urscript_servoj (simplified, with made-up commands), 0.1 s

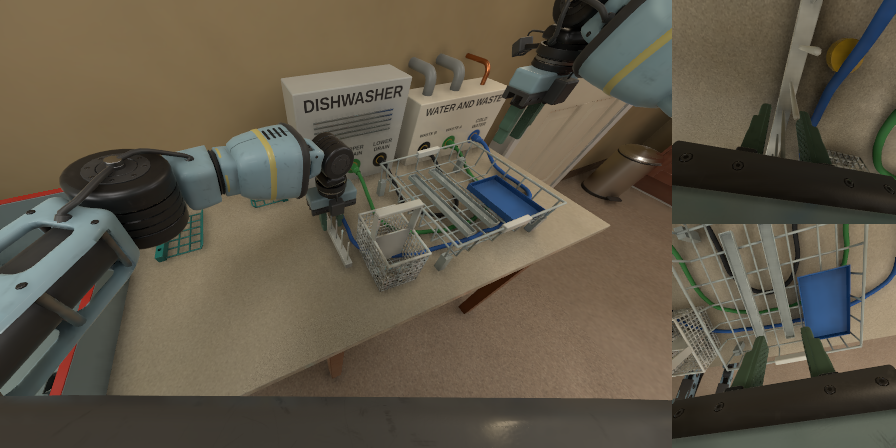R joints 127 33 -78 47 -96 106 -9, 655 -366 261, 1 0 -100, 40 -92 0, 40. L joints 115 5 -101 62 92 -79 80, 592 15 40, 1 1 -100, 38 -93 -1, 31. Torso joints 382. Base. Camera 200 0 501, 65 0 -76, 0 -100 0
right: servoj([2.2209, 0.5750, -1.3651, 0.8203, -1.6745, 1.8561, -0.1656])
right: rq_move(163)
left: servoj([2.0129, 0.0813, -1.7597, 1.0774, 1.5991, -1.3764, 1.3886])
left: rq_move(183)
set_torso([0.382])
set_base([0.000, 0.000, 0.0000])

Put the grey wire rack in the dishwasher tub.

left: rq_move(255)
set_base([0.000, 0.000, 0.0001])
